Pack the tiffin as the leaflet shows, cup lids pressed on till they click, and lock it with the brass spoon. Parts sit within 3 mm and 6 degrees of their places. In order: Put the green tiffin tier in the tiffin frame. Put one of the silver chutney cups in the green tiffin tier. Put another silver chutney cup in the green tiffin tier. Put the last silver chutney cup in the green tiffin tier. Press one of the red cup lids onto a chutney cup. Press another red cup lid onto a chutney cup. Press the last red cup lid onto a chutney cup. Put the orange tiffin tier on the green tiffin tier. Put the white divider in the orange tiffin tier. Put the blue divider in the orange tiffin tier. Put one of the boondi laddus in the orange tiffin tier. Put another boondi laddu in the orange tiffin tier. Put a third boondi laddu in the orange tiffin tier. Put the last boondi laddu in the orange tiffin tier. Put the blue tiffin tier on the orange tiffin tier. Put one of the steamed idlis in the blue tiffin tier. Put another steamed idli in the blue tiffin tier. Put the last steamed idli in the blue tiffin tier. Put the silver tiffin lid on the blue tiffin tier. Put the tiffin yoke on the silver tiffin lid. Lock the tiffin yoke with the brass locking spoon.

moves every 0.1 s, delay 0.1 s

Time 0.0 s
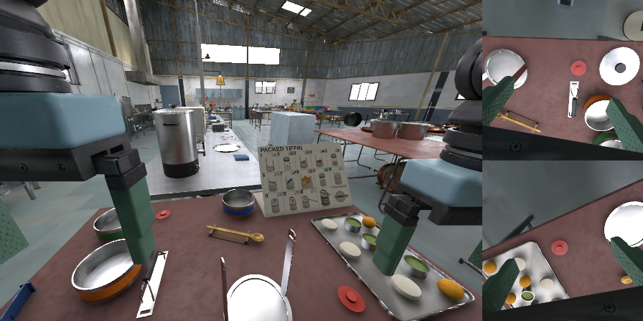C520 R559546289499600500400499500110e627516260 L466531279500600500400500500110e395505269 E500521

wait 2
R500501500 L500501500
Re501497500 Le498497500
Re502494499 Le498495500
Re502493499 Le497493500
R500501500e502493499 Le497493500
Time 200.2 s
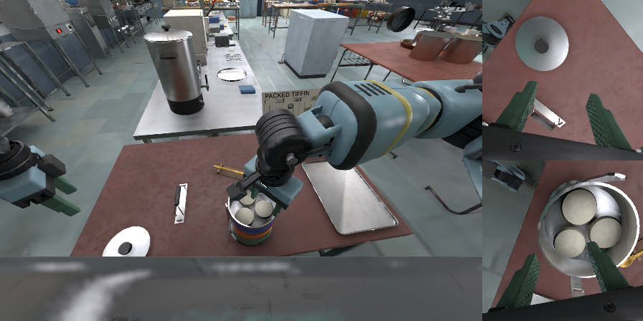C549 R520596301499600500426499568058e597532305 L404588298500600501436499577060e357544237 E500549

R560490507
R560492507
R560493508
R560494509e542506453
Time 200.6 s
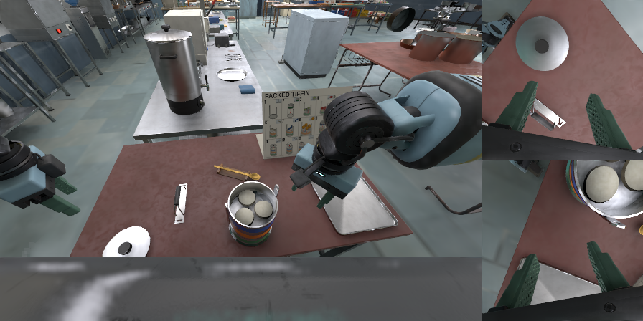C549 R543591304499600500426499567058e623532289 L404588298500600501436499577060e357544237 E500549

R561496510e536507452
R561497510
R560498510
R559500511500501499500
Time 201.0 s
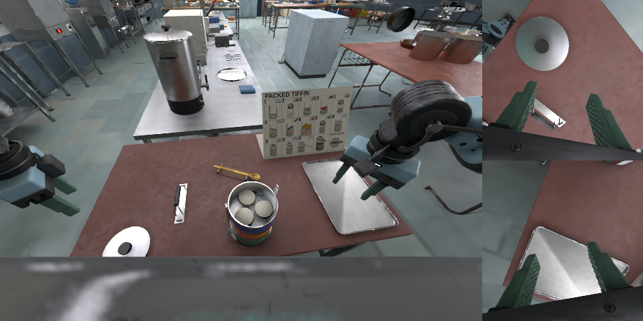C549 R573588309499600501426499567058e639536268 L404588298500600501436499577060e357544237 E500549

R553501511
R545502509
R533502507
R521501505
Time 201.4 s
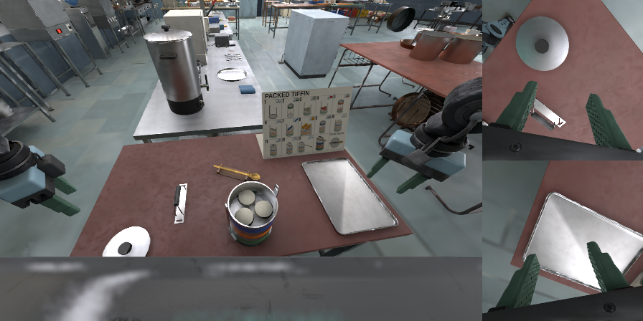C549 R596589313499600500427499568058e646540253 L403588298500600501436499577060e357544237 E500549

R509500503
R502500501
hold
hold
B496499500
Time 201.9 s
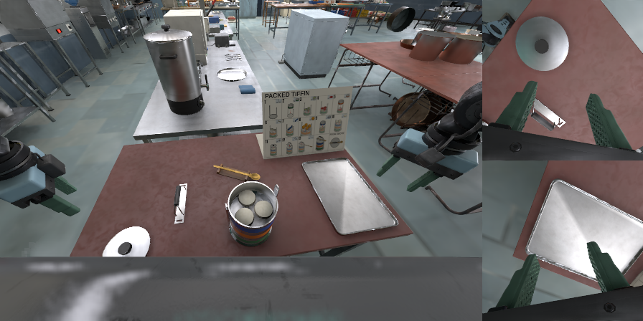C549 R602589315500600501427499568058e646541251 L404588298500600501436499577060e357544237 E500549

B484497500
B469494501
B461492501
B464492501
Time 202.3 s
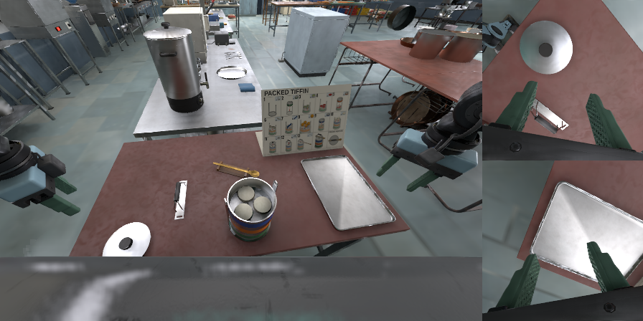C549 R602589314500600500427500568058e647541247 L404589298500600500436500577060e358543233 E500549

B476495501
hold
hold
hold
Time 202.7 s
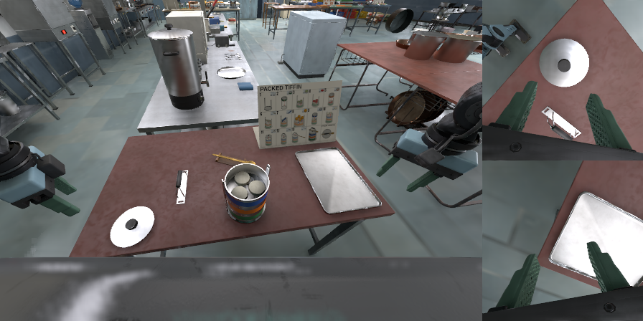C548 R602589315500600501427499568058e646541253 L403588299500600502436499577060e356544239 E500549

hold
hold
hold
hold
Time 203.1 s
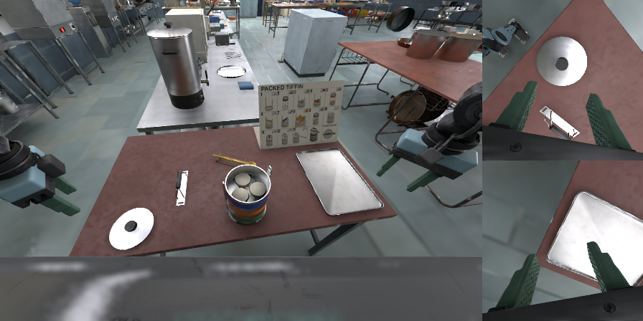C549 R602589315500600501427499568058e646541251 L403588298500600501436499577060e357544237 E500549

hold
hold
hold
L501506501500499500495
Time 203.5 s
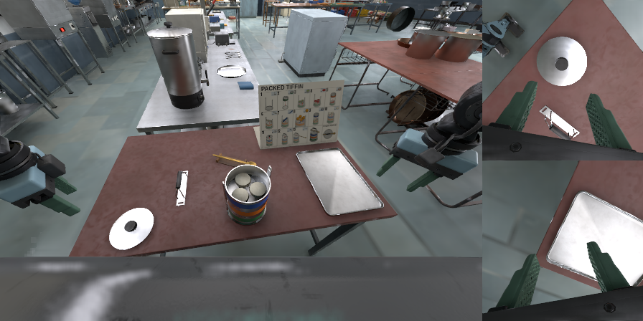C549 R602589315500600501427500568058e646541251 L404588298500600501436499577060e357544237 E500549

L502515502500498500500
L503526503500497500500
L504535505500497500500
L505544506500496500500
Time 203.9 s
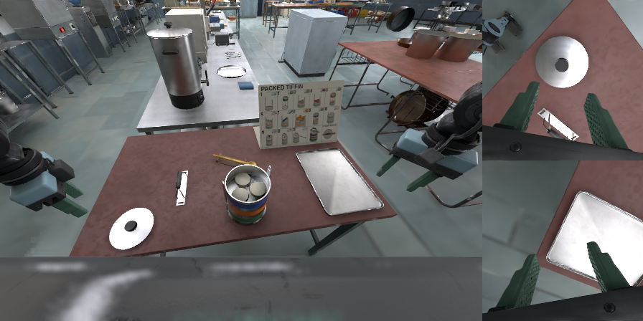C549 R602589315500600501427500568058e646541251 L404595299500600501434500575055e357544238 E500549

L506549506501495500500
L506546505501496500500
L505538505500497500500
L503527504500497500500
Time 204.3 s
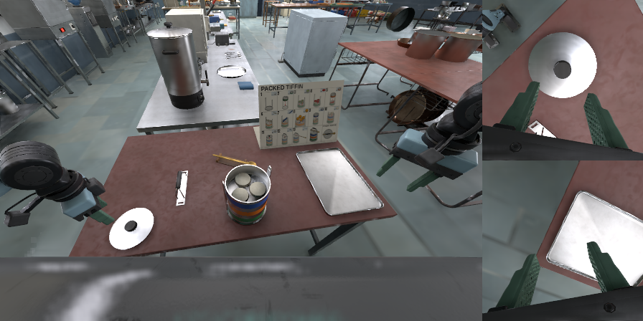C549 R602589315500600501427500568058e646541251 L407613301500600501430500571055e358546243 E500549

L502517502501497500500
L501508501
hold
L500500500
